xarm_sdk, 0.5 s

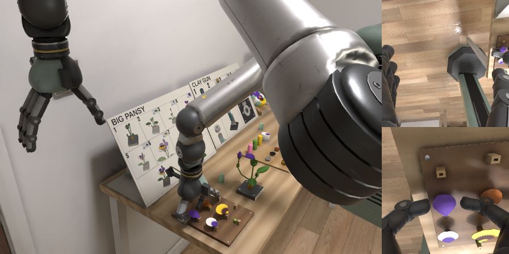R 489 46 26, -1 -7 -100, 21 -98 6, 36, tips 0 -28 129, 23 103 129, 0 26 131, -23 102 129. L 562 342 379, 0 0 -100, 0 -100 0, 126, tips 0 76 145, 23 -74 147, 0 -74 147, -23 -74 147. Base. Camera -13 533 667, 65 -61 -45, -67 -74 3
right.set_servo_cartesian([489.2, 46.0, 26.0, 176.5, 1.4, 11.8])
right.set_gripper_position(246)
right.move_thumb(0.0, -28.0, 128.5)
right.move_index(23.0, 102.7, 129.2)
right.move_middle(0.0, 26.1, 130.6)
right.move_ring(-23.0, 102.2, 129.4)
left.set_servo_cartesian([562.3, 342.3, 378.9, -180.0, 0.0, 0.0])
left.set_gripper_position(850)
left.move_thumb(0.0, 75.7, 144.9)
left.move_index(23.0, -74.1, 146.5)
left.move_middle(0.0, -74.1, 146.5)
left.move_ring(-23.0, -74.1, 146.5)
base.move(0.0, 0.0, 0.0)

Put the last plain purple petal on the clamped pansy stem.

right.set_servo_cartesian([489.5, 46.2, 25.7, 176.5, 1.4, 11.8])
right.set_gripper_position(169)
right.move_thumb(0.0, -23.1, 128.5)
right.move_index(23.0, 102.7, 129.3)
right.move_middle(0.0, 19.4, 130.6)
right.move_ring(-23.0, 102.0, 130.1)
left.set_servo_cartesian([562.2, 342.7, 378.8, -179.9, 0.0, 0.0])
base.move(0.0, 0.1, 0.0)
